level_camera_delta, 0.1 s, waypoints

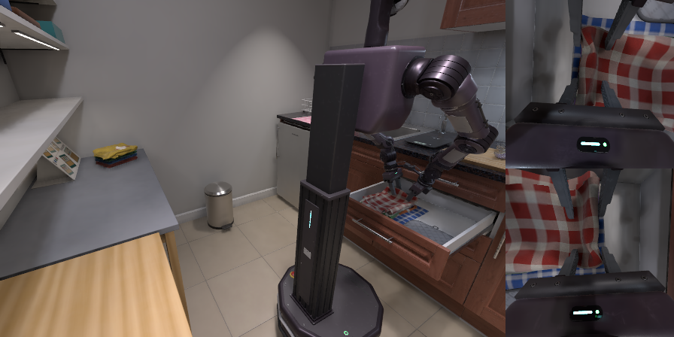R 842 662 1141, -4 91 41, 84 -19 51, 44. L 800 664 1212, 27 92 -27, -85 10 -52, 44. Base. Camera 1356, -1 39 92, 100 2 0

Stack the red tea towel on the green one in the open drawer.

R505499502503500494500 L509499505503499494500 B500500500
